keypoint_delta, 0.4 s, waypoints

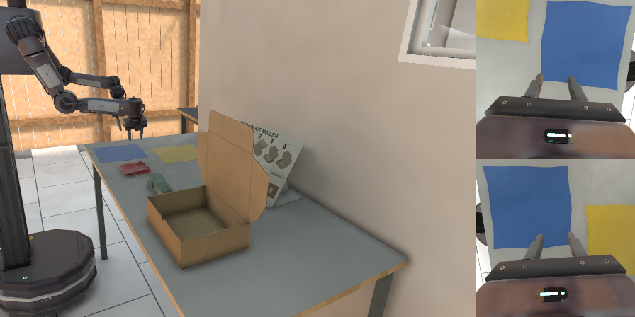R -518 549 1738, -13 92 37, 84 -9 53, 50. L -621 549 1908, 29 92 -28, -84 10 -53, 50. Base. Camera 1461, 2 34 94, 100 -6 0

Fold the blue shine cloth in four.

R477510488509505488502508483 L486510479494504514483508505
